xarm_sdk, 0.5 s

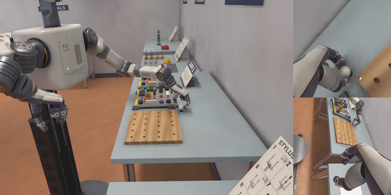R 295 -381 254, 0 1 -100, 26 97 0, 39, tips 15 20 124, 24 74 126, 6 74 125, -10 40 66, -22 39 59. L 583 323 14, 0 0 -100, -100 -3 0, 30, tips 15 -24 124, 23 -72 125, 6 -66 125, -10 -40 66, -21 -39 59. Base. Camera 792 -872 589, -31 87 -39, 95 31 -5
right.set_servo_cartesian([294.8, -381.3, 254.5, 179.7, -0.2, 165.2])
right.set_gripper_position(349)
right.move_thumb(15.2, 19.6, 124.2)
right.move_index(24.0, 74.1, 125.6)
right.move_middle(6.5, 73.9, 125.0)
right.move_ring(-10.0, 40.2, 66.1)
right.move_little(-21.6, 39.5, 59.4)
left.set_servo_cartesian([583.1, 323.3, 14.3, -179.9, -0.1, -88.4])
left.set_gripper_position(266)
left.move_thumb(15.1, -23.9, 124.0)
left.move_index(23.3, -72.1, 125.0)
left.move_middle(5.9, -65.9, 125.2)
left.move_ring(-9.8, -40.1, 65.6)
left.move_little(-21.4, -39.2, 59.2)
base.move(0.0, 0.0, 0.0)

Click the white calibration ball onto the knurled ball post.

right.move_thumb(15.3, 19.5, 124.2)
right.move_index(23.3, 74.1, 125.7)
right.move_middle(6.6, 74.5, 124.9)
right.move_ring(-10.1, 40.2, 66.2)
right.move_little(-21.4, 39.7, 59.1)
left.set_servo_cartesian([583.1, 323.3, 14.5, -179.9, -0.1, -88.4])
left.set_gripper_position(78)
left.move_thumb(17.1, -43.8, 118.6)
left.move_index(22.4, -64.2, 123.2)
left.move_middle(5.9, -57.0, 122.1)
left.move_ring(-9.8, -40.0, 63.3)
left.move_little(-20.8, -39.2, 56.3)
